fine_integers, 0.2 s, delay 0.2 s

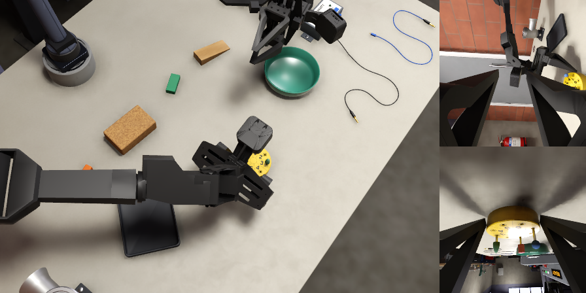R 429 97 20, -8 61 -79, -99 -12 0, 66. L 328 206 182, 29 -96 0, 0 0 -100, 34. Camera 600 -196 807, -28 33 -90, 70 71 4
42851,9664,2019,-19630,17367,6832,6600,32790,20579,18235,-3021,20683,-20587,3400

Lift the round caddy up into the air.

42728,9908,2023,-19583,17477,6809,6600,32810,20580,18255,-3009,20670,-20580,3400
